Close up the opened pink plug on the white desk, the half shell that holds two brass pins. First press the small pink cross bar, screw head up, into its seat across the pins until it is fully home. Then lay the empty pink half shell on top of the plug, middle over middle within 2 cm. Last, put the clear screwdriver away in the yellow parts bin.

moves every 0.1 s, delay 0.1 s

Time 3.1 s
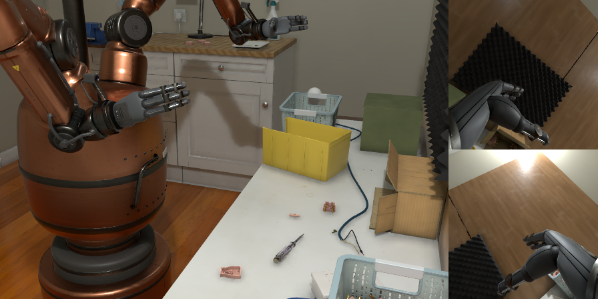C521 R476554465588484544538468413080t513490603i518589604m503590605r489590602e402505447 L546538605513491401402517486081t513510603i518411604m503411605r489410602e472487643

hold
R500502500 L500502500
R500507500e500508500 L500507500e500508500
R500514500e500514501 L500514500e499515500
R500521500e500521500 L500521500e500521500
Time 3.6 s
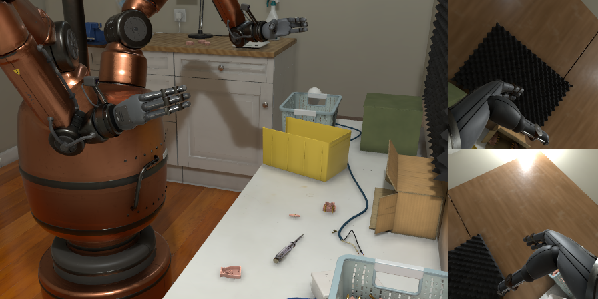C521 R476558465588484544538468413080t513490603i518589604m503590605r489590602e402508447 L546542605513491401402517486081t513510603i518411604m503411605r489410602e472491643

R500526500e501526497 L500526500e503524501
R499526500e501526497 L500526500e503524501
R500522500e500522499 L500521500e500521500
R500519500e499519501 L499519500e499520500
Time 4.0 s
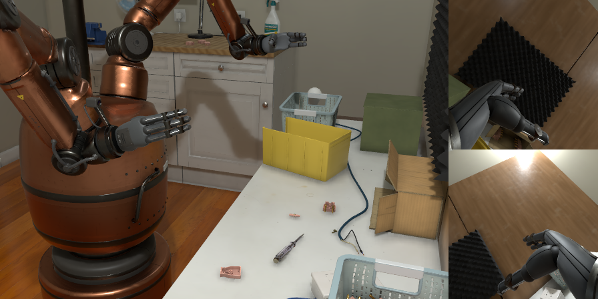C521 R476568465588484544538468413080t513490603i518589604m503590605r489590602e402519446 L546553605513491401402517486081t513510603i518411604m503411605r489410602e473501644

R499520500e499520500 L499520500e499521500
R499521500e500521500 L500521500e500521500
R500521500e500521500 L500521500e500521500
R500520500e500520500 L500520500e500520500
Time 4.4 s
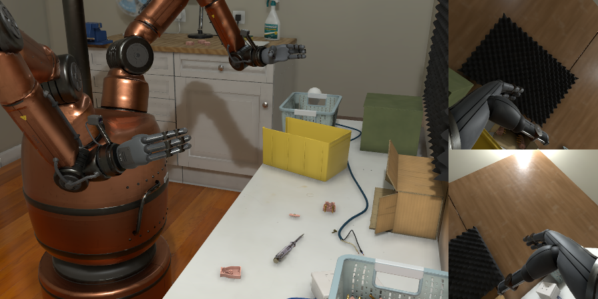C521 R476577465588484544538468413080t513490603i518589604m503590605r489590602e402528446 L546562605513491401402517486081t513510603i518411604m503411605r489410602e473510644

R500519500e500519500 L500519500e500520500
R500516500e499516502 L500516500e498517499
R500510500e499509504 L500510500e496512498
hold
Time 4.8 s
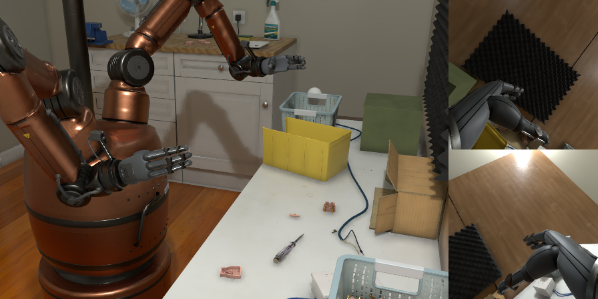C521 R476584465588484544538468413080t513490603i518589604m503590605r489590602e402535447 L546568605513491401402517486081t513510603i518411604m503411605r489410602e472517643

hold
hold
hold
R500500500
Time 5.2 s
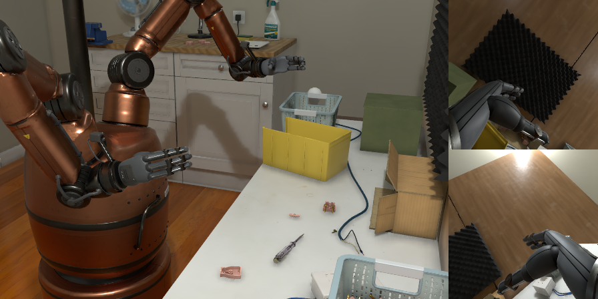C521 R476584465588484544538468413080t513490603i518589604m503590605r489590602e402535447 L546568605513491401402517486081t513510603i518411604m503411605r489410602e472517643

hold
Li499500500m500510501r500506501
Li497500500m500536490r500528499
Li496500500m501549469r501552479
Li496500500m502537462r502547457
Lm501517471r500526460
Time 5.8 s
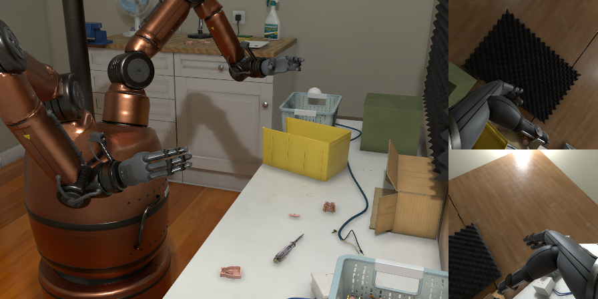C521 R476584465588484544538468413080t513490603i518589604m503590605r489590602e402535447 L546568605513491401402517486065t513510603i514411604m504455586r492453592e472518643

Lm501504488r501505475
Lm500502494r501501493
Lm500500496r501500496
L500502496502500500500t500492501i500509499m500500497
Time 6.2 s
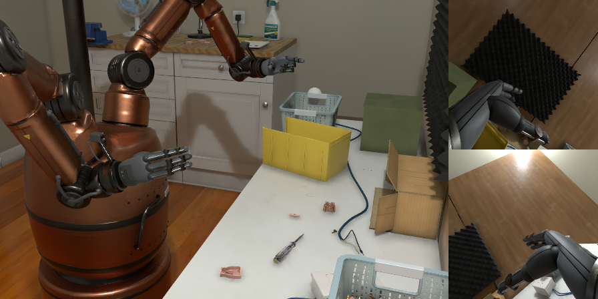C521 R476584465588484544538468413080t513490603i518589604m503590605r489590602e402535447 L546568605513491401402517486061t513511603i513411604m505464565r492467558e472518643

L500509487508501500500t500489497i500516491r500499498
L500516477513502500500t500488494i500515488
L500520471516502500500t500488488i500511489
L500522468518502500500t500488489
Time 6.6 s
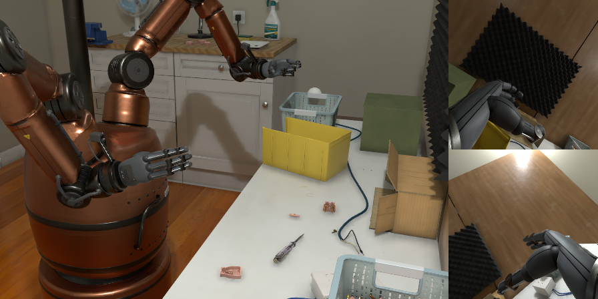C521 R476584465588484544538468413080t513490603i518589604m503590605r489590602e402535447 L546574598511504401402518490039t513498600i513429595m505463563r492466556e473517641

L500522468518502500500t500490492i500504498
L500522467518502500500t500497497i501504500
L500522467518502500500t500497499
L500522467519502500500t500497499i500502499
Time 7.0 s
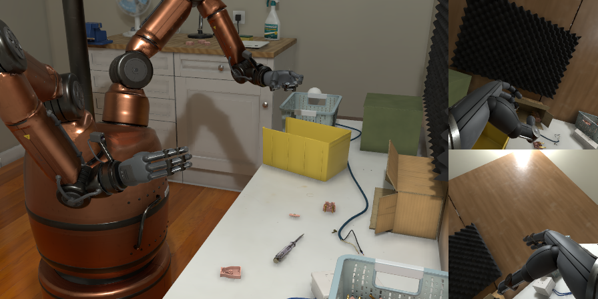C521 R476584465588484544538468413080t513490603i518589604m503590605r489590602e402535447 L546584584508530405402520498026t513487591i513435592m505463563r492466556e476515636

L501522467519502500500t500498500i500501500
L501522467518502501500t500499500i500503499m500500499r500500499
L500522467518502501500i500499500m500500499r500500499
L500522467518502500500i500499500m501500500r500501500
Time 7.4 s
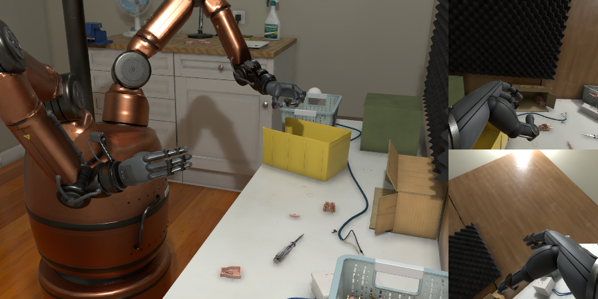C521 R476584465588484544538468413080t513490603i518589604m503590605r489590602e402535447 L546595570505555417402519507022t513485590i514437591m505463562r492466555e479515629

L501522467518502500500m500500501r500500501
L501523466519501500500t500501500
L501522466519501500500
L500523466518502500500
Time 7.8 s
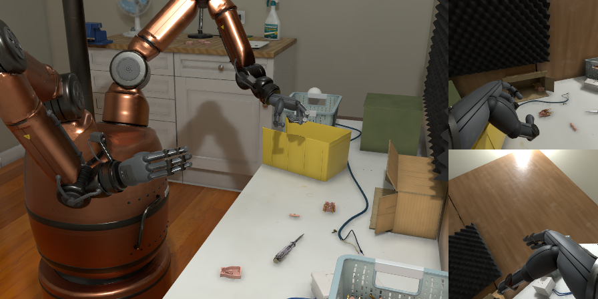C521 R476584465588484544538468413080t513490603i518589604m503590605r489590602e402535447 L546606556503576435402516514023t513485590i513436591m505463563r492466556e485515616

L500523466518502500500e508499443
L501523466518502500500e502499431
L501522465518502500500e496502425
L501522465518502500500e490507423
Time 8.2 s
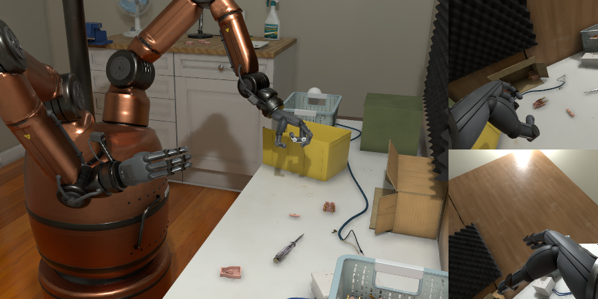C521 R476584465588484544538468413080t513490603i518589604m503590605r489590602e402535447 L546617542500590457403511522024t513486590i513436591m505463563r492466556e486515589

L501523465518502500500e484512422
L501523465519502500500e480519424
L500522465518502499500
L500520468516501499500
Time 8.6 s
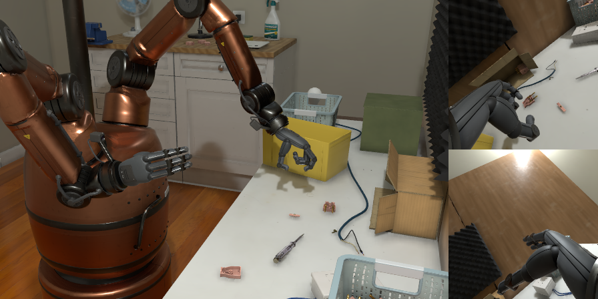C521 R476584465588484544538468413080t513490603i518589604m503590605r489590602e402535447 L546627527499599483404504528024t513486590i513436591m505463563r492466556e478523559

L500516476513501500500
L500510484509501500500
L500505492
L500502497
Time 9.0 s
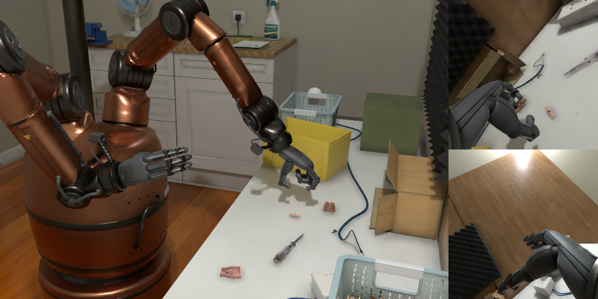C521 R476584465588484544538468413080t513490603i518589604m503590605r489590602e402535447 L546633519499600499404500530024t513486590i513436591m505463563r492466556e474530548

hold
hold
hold
L497511499
L494523496500501500500
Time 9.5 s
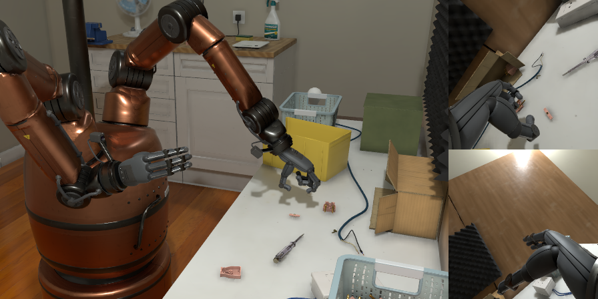C521 R476584465588484544538468413080t513490603i518589604m503590605r489590602e402535447 L546634518500600499404500529024t513486590i513436591m505463563r492466556e474531547

L493528495
L494526497500501499500e495523482
L496522499e495520485
L498517500e498515490
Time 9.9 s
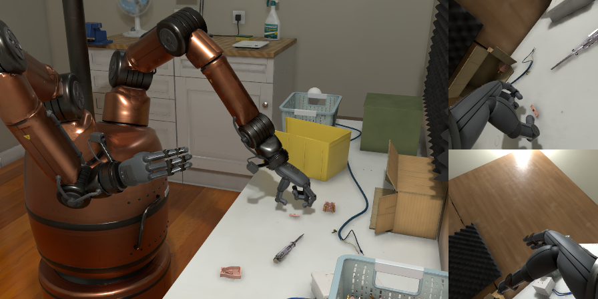C521 R476584465588484544538468413080t513490603i518589604m503590605r489590602e402535447 L543646517500600500405500531024t513486590i513436591m505463563r492466556e473540540

L501511500500500500500e500511494
L500508500e500508496
Le499504498
hold
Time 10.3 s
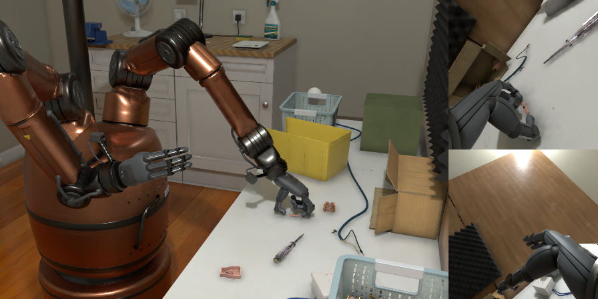C521 R476584465588484544538468413080t513490603i518589604m503590605r489590602e402535447 L543650517500600500405500531024t513486590i513436591m505463563r492466556e473544538

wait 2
L500500500
hold
L500501500
L500502500
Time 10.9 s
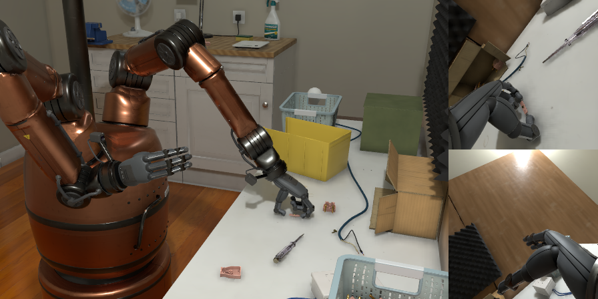C521 R476584465588484544538468413080t513490603i518589604m503590605r489590602e402535447 L543651517500600500405500531024t513486590i513436591m505463563r492466556e473544538

hold
hold
hold
L500502500e498503497
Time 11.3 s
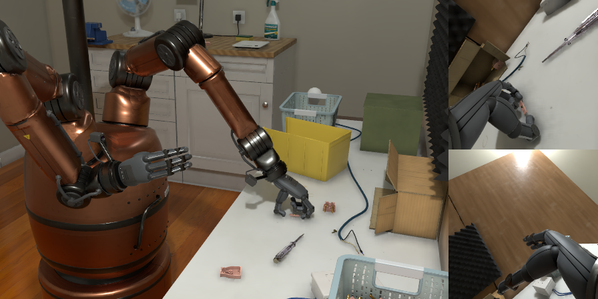C521 R476584465588484544538468413080t513490603i518589604m503590605r489590602e402535447 L543651517500600500405500531024t513486590i514436591m505463563r492466556e473544538

L500503500e498504497
Le499503498
hold
Li500499501
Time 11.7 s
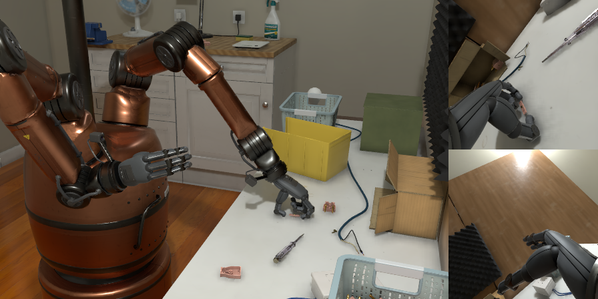C521 R476584465588484544538468413080t513490603i518589604m503590605r489590602e402535447 L543651517500600499405501531023t513486590i514436591m505463563r492466556e472545537

hold
Lt501500501
L500500501
L500498501
L502497502e501499501
L504497503e502500501
L504498502e502500501
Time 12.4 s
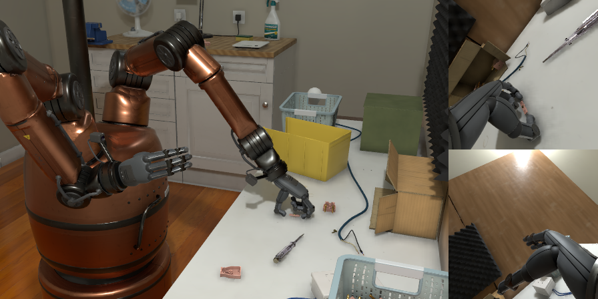C521 R476584465588484544538468413080t513490603i518589604m503590605r489590602e402535447 L543650517500600500405500531024t514486591i513435592m505463563r492466556e472544538

Le501500501
hold
hold
hold
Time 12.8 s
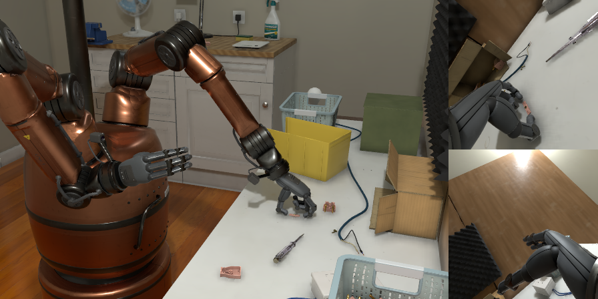C521 R476584465588484544538468413080t513490603i518589604m503590605r489590602e402535447 L544650517500600500405500531024t514486591i513435592m505463563r492466556e473544538

hold
Lt500495500i500505500
hold
Li500505500
Li501505500
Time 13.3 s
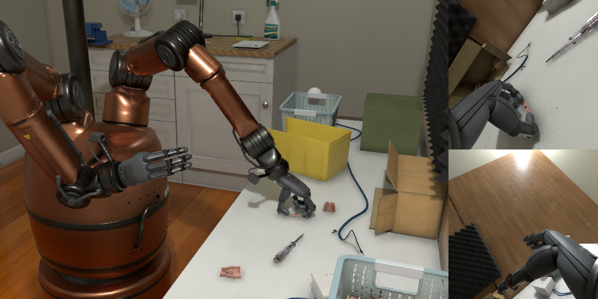C521 R476584465588484544538468413080t513490603i518589604m503590605r489590602e402535447 L544650517500600500405500531017t514481591i514440592m505463563r492466556e473544538

Li501505500
Lt501498500i501505500
Lt500497500i500505500
Lt500500499i500501499
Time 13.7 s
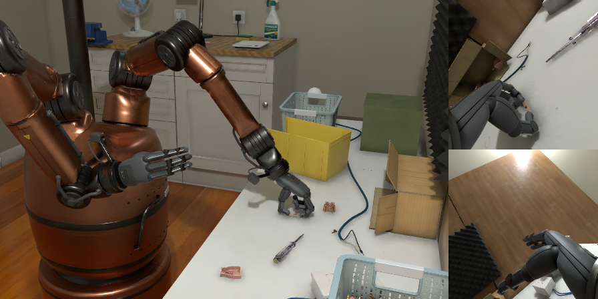C521 R476584465588484544538468413080t513490603i518589604m503590605r489590602e402535447 L544650517500600500405500531014t514480591i515445592m505463563r492466556e473544538

Lt500499498i500502498m500500498r500500498
L500500500m500500497
Lt500497499i500503499r500500497
Lm500500497
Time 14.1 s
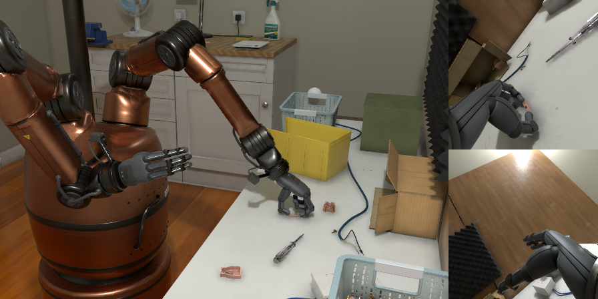C521 R476584465588484544538468413080t513490603i518589604m503590605r489590602e402535447 L544650517500600500405500531014t514480590i514445591m505463560r492466554e473544538

Lr500500498
Lm500500498r500499498
hold
L500498500
L500494500e498496500
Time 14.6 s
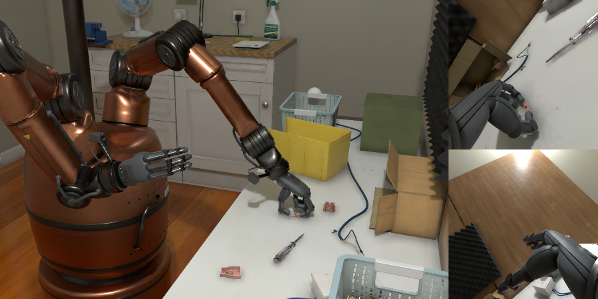C521 R476584465588484544538468413080t513490603i518589604m503590605r489590602e402535447 L544650517500600500405500531013t514479591i514444592m505463558r492465551e473544538

L500488500e497491502
L500483501e497486505
L505483504e505486511
L515486508500499500500e514488517
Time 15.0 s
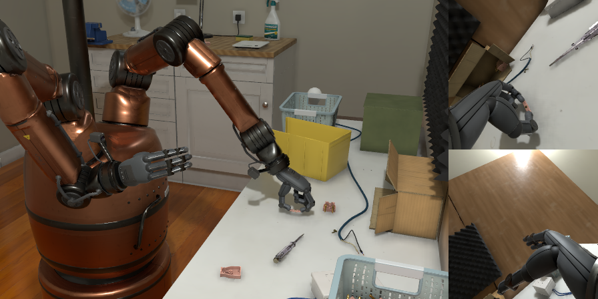C521 R476584465588484544538468413080t513490603i518589604m503590605r489590602e402535447 L544645518500600500405500531013t514479591i514444592m505463558r492465551e473539540

L527491514e525494524
L536495519500498501500
L541498522500498500500
L542498522500498500500
